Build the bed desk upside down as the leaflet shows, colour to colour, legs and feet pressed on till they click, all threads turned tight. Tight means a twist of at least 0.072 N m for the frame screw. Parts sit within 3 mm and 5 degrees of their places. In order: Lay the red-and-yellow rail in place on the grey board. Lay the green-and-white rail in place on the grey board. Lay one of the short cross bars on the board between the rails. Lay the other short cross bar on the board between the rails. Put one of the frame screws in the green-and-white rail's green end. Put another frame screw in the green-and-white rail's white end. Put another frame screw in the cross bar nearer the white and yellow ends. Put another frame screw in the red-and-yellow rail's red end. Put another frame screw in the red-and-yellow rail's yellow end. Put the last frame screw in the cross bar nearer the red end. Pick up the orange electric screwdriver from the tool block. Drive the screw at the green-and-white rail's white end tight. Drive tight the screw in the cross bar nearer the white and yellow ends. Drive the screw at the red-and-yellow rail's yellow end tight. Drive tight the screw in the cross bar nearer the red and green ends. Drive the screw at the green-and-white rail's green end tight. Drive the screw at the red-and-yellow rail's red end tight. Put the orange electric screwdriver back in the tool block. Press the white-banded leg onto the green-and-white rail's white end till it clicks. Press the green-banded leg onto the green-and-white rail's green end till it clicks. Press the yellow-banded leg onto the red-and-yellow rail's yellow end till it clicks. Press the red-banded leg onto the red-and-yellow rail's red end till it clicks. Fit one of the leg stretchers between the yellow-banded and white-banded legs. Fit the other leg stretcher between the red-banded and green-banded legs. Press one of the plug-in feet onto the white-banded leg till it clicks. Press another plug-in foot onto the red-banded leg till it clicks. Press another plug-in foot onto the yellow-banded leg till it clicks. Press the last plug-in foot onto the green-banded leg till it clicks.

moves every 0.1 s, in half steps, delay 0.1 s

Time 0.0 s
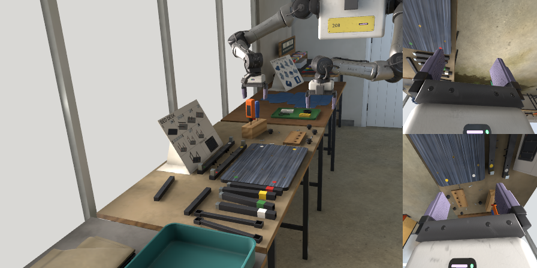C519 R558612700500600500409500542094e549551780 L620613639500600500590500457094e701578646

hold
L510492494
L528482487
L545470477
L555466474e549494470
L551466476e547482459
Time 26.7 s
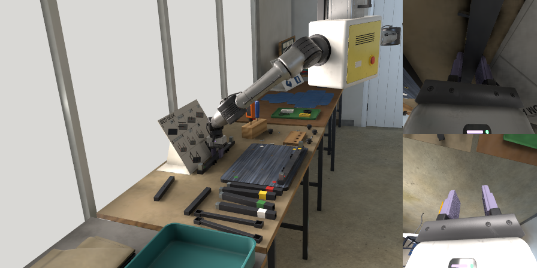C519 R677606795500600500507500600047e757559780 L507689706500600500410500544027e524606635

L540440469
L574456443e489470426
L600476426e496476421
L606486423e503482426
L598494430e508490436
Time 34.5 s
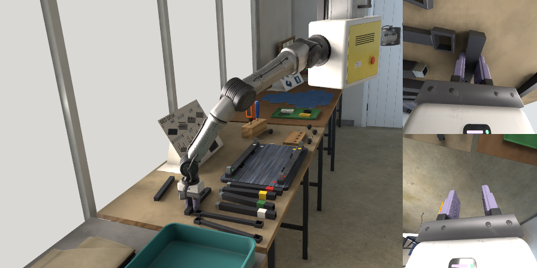C519 R677606795500600500507500600047e757559780 L478688578500600500410500544021e528577584

L524426537498522500500
L548434566496540498500
L569450591496552498500
L580464601496558500500
L584472603496560500500
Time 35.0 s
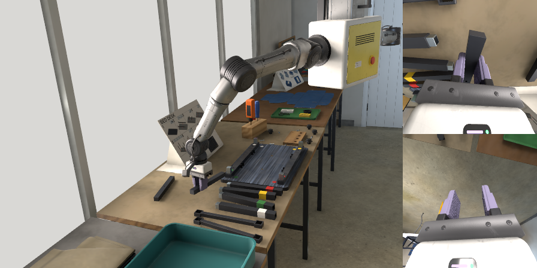C519 R677606795500600500507500600047e757559780 L490673595499600496430502572021e529557578

L586476601494560499500
L586480599494558499500
L588482600494558497500
L589484598494556497500
L589488596492556499500
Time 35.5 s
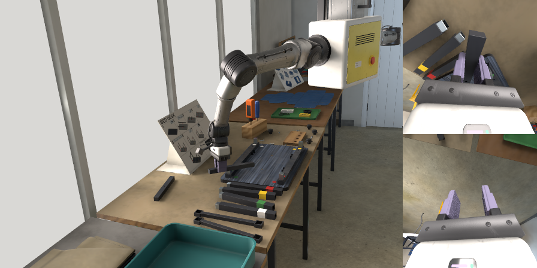C519 R676606795500600500507500600047e757559780 L513667621497600491476508597021e528555578

L589496596492554499500
L589502598490554499500
L589512598490552497500
L587520596490550497500e487600555
L578528584492546497500e490596561
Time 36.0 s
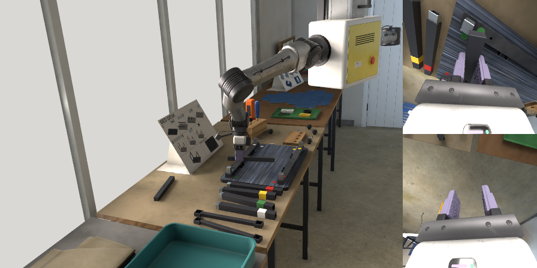C519 R676606795500600500507500600047e757559780 L535669646492599486523516596021e525576587

L566530571492538497500
L545532544494524497500
L523532523498512498500
L507528507
L502520500500502500500
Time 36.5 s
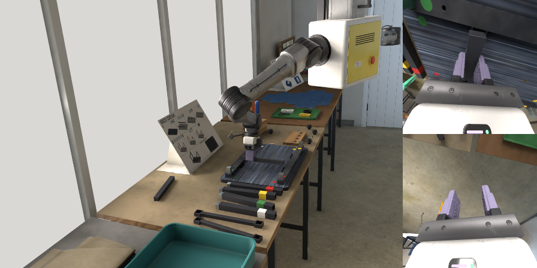C519 R676606795500600500507500600047e757559780 L545677657491598484542519589021e526591597

hold
L500502500
hold
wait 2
L500504500
L500506500
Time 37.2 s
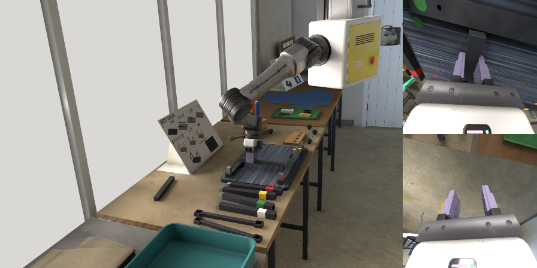C519 R677606795500600500507500600047e757559780 L545678657490598484542519589021e526592598

L500508500
L500506500
L502506498
L504504499
L504504499498500498500
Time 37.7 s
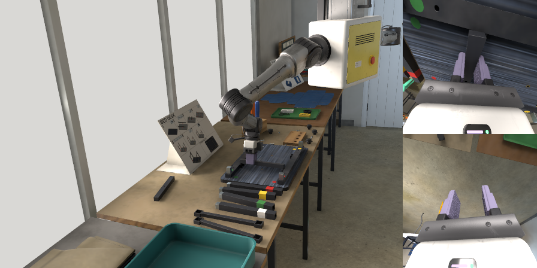C519 R676606795500600500507500600047e757559780 L546680656490598484542519589021e526593598

L502506500499500496500
L500506502501500494500
L500504502507500495500
L498502500513500494500
L500502500519500490500
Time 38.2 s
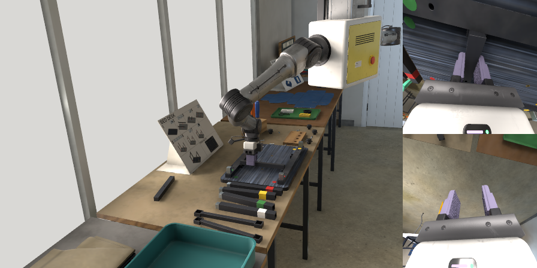C519 R677606795500600500507500600047e757559780 L546682657494599488543513589021e526592597

L498504500519500490500
L500506500517500490500
hold
L500500498504500499500
L500500500
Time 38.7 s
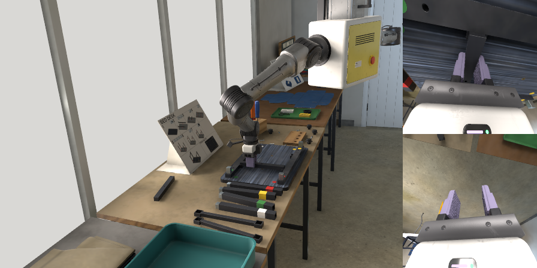C519 R676606795500600500507500600047e757559780 L546683656500600500543500590021e527588593

L500500500
hold
hold
L500508500
L500518500
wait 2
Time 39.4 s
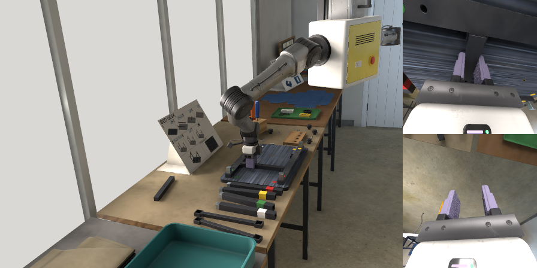C519 R676606795500600500507500600047e757559780 L546685657500600500543500590021e527590594

hold
L500502500500500500519
hold
hold
hold
hold
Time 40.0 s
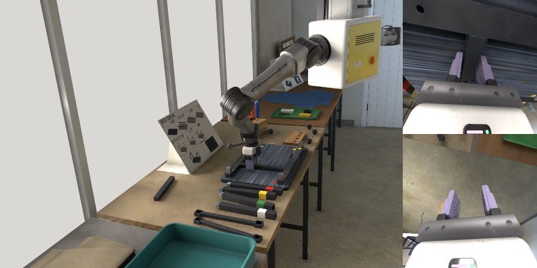C519 R677606795500600500507500600047e757559780 L546685657500600500543500590039e527590594

hold
hold
hold
L494470499500498500496
L480442498500490500500
L440432493501472504500
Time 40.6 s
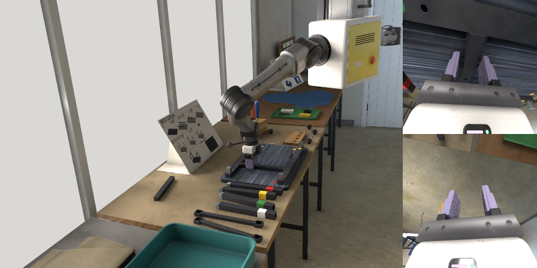C519 R677606795500600500507500600047e757559780 L544680656500600500541500591036e526586592

L403444486501452506500
L379456481503440506500
L369466482505436507500
L368480477505434507500
L366492475507434507500
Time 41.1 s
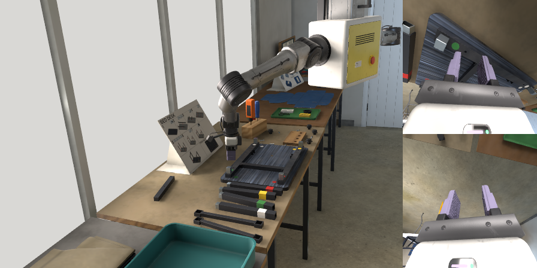C519 R676606795500600500507500600047e757559780 L515669652494600501492498600036e525572587

L367504471507434507500
L369510471509434507500
L369516471509434507500
L369520469511434507500
L369522469513432508500
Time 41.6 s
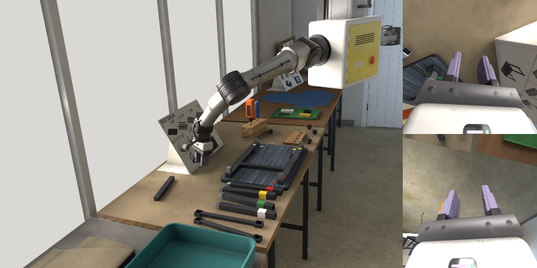C519 R676606795500600500507500600047e757559780 L480672644487599504437489577036e524575590

L371520468513432508500
L383518471513438508500
L398516475511446507500
L426514481509460505500
L449510488507472505500
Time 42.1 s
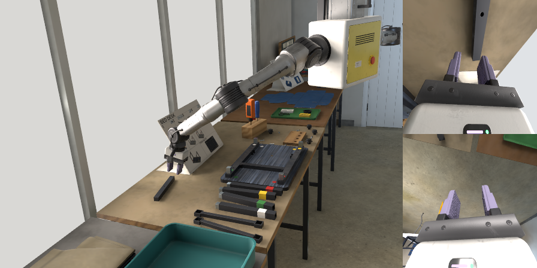C519 R676606795500600500507500600047e757559780 L452676637479598506409478534036e522586600

L469508492504482502500
L480504496502490502500
L490502501500496502500
hold
L500502500500500500500
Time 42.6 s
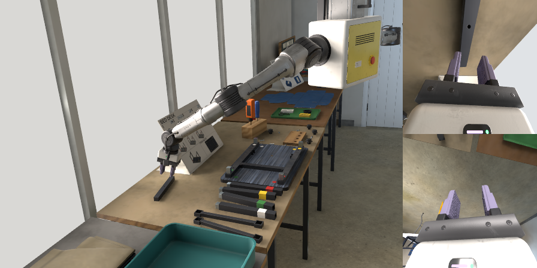C519 R676606795500600500507500600047e757559780 L447677636476597506406476525036e522589604

Le496494501
hold
hold
hold
hold
L500524500
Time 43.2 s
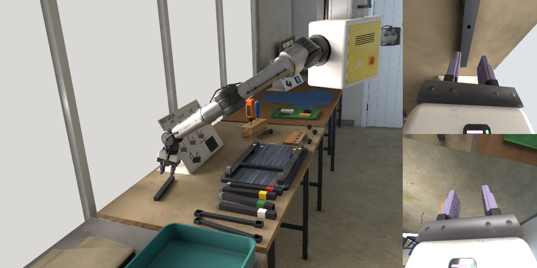C519 R677606795500600500507500600047e757559780 L447677636477597506406476525036e521588604

L500546500
L504558502
L502548500
L500528500
hold
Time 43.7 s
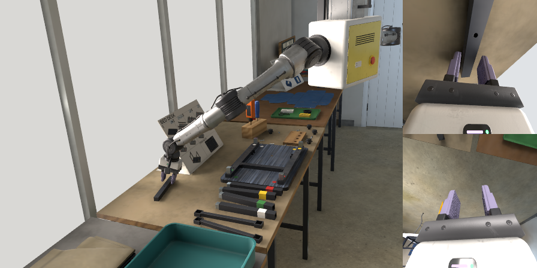C519 R677606795500600500507500600047e757559780 L448687636477597506406476525036e523597612

L498500500
L498500498500500500464
hold
hold
hold
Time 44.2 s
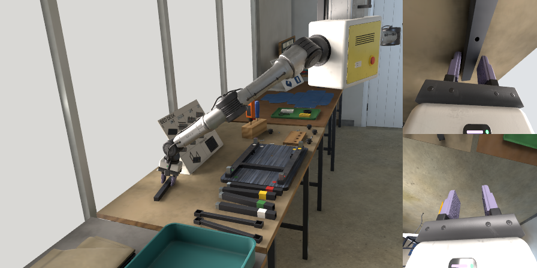C519 R676606795500600500507500600047e757559780 L447688636477597506406476525026e523597612

hold
hold
hold
hold
L506474503500498500500
L515446506500496498500
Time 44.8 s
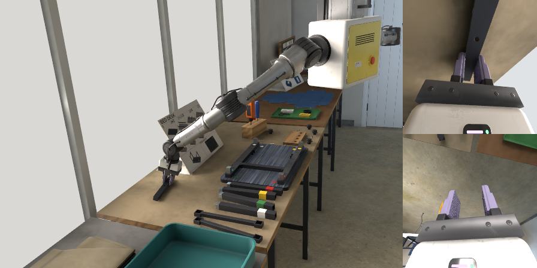C519 R676606795500600500507500600047e757559780 L447687636477597506406476525021e522596610

L545430510503488492500
L580436518508480487500
L611448528508474485500
L622458539508470483500
L621462547508468483500
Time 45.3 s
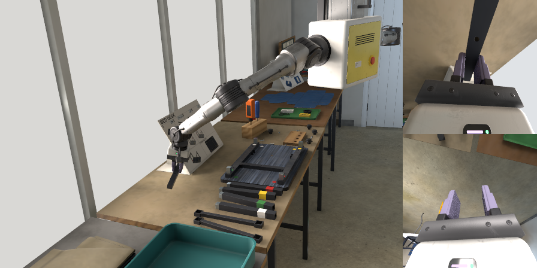C519 R677606794500600500507500600047e757559780 L465672640483598508402483509021e523578592

L618464553508466483500
L618466557508462483500
L619470561506460483500
L617476565506460485500
L617484567506460487500
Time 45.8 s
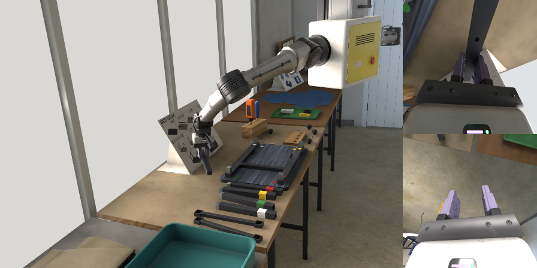C519 R677606795500600500507500600047e757559780 L495664655494599510403497476021e524572587

L617494567504460486500e496524518
L617502567504458484500
L614508569504458486500
L615516567503458488500
L615520567501458488500
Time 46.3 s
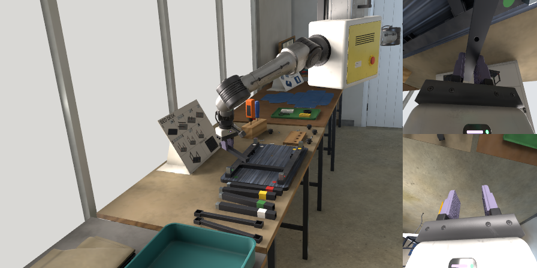C519 R676606795500600500507500600047e757559780 L525664672501599514419509443021e524583594

L613522567501458488500
L613520567501458488500
L609520564501460488500
L598522557501464490500
L581522546501472490500
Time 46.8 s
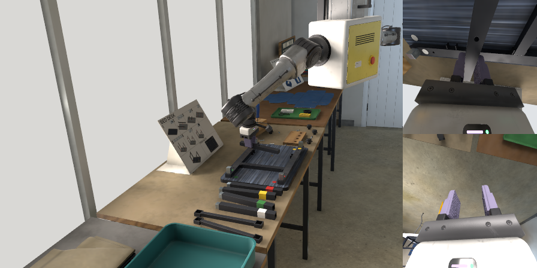C519 R677606795500600500507500600047e757559780 L554669689505598516446517418021e531606606

L555526531501482494500
L528528516500490496500
L509526505
L502518500500498500500e501504504
L500508500
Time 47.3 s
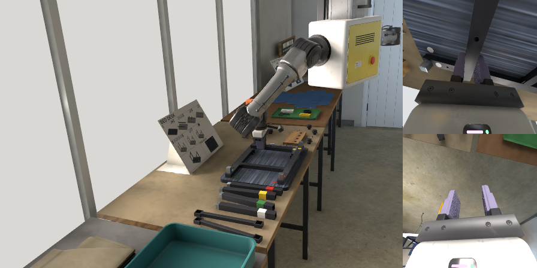C519 R677606795500600500507500600047e757559780 L564676695507598518457519412021e535614611

hold
hold
L500500500
L500500500
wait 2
L502504500504500499500
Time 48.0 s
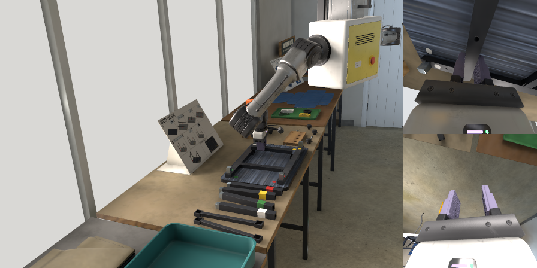C519 R677606795500600500507500600047e757559780 L564677695507598518457519412021e535614611

L502508500508500497500
L502510500
L500508500
L502504500
L504502499
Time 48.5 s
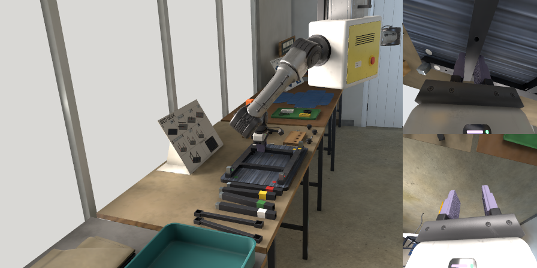C519 R676606795500600500507500600047e757559780 L564679695508597522457523412021e536614609

L504504499498500498500
L500506498
L498506500496500498500
L498504500492500501500
L500502500485500506500
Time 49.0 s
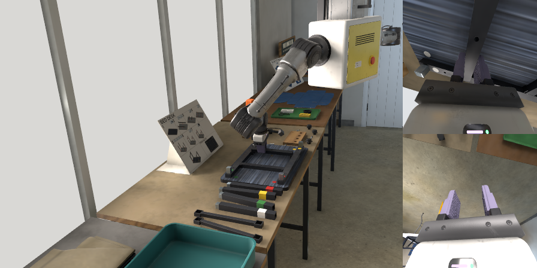C519 R676606794500600500507500600047e757559780 L564680695508598518457520412021e536615611

L502502502481500510500
L500506502481500510500
L500506502483500508500
L500504500489500505500
hold
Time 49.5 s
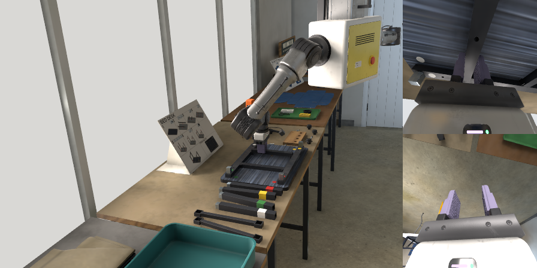C519 R677606795500600500507500600047e757559780 L564681695501600504457504410021e537618618

hold
hold
L500510500
L500518500
L500514500
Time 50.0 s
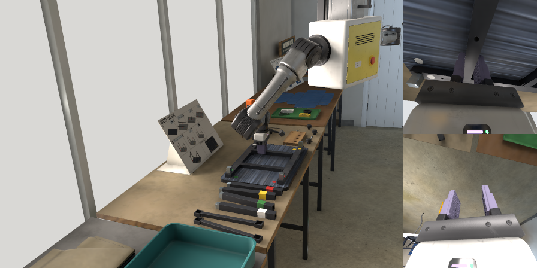C519 R676606795500600500507500600047e757559780 L564683695501600504457504410021e538619618

L500504500
L500502500
hold
L500502500500500500515
hold
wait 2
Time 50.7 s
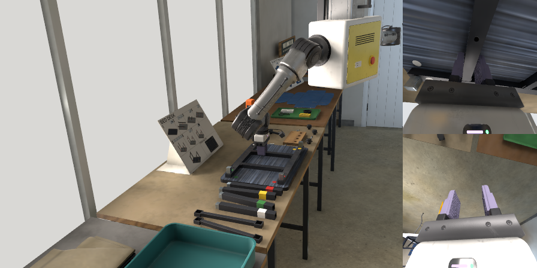C519 R676606795500600500507500600047e757559780 L564684695501600504457504410034e538619618

hold
hold
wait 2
R482524496498510502470 L500484500
R461552489498522504500 L500466500
R438576480495530505500 L498462500
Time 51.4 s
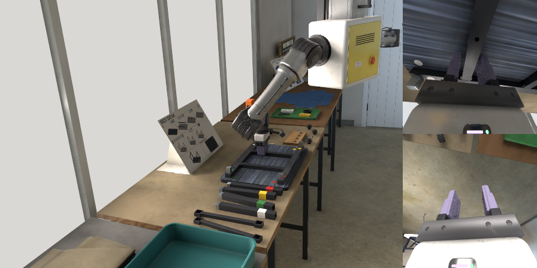C519 R673611794499600498514502599041e754567781 L565681695501600504457504410036e537618618

R425586474495532505500 L498468498
R414590465495530505500 L500482500
R409588456495528505500
R405582450498522504500
R406578448498516502500
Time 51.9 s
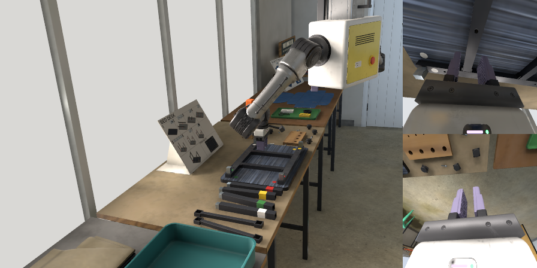C519 R651634784494600495538507592017e735600782 L564677695501600504457504410036e536617617

R406572444498510502500
R407570440500506500500
R405566440
R405566438502498500500
R405564438500492500500
